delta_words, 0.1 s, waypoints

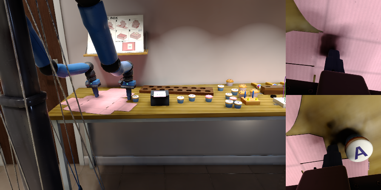R -115 467 1374, 0 100 0, 94 0 -34, 0. L -363 469 1469, 14 98 13, 94 -8 -34, 0. Base. Camera 493, -1 31 95, 100 4 0

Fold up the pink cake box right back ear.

R tipaway 0 L down 12 near 2 tipaway 0 open 1 B500500500
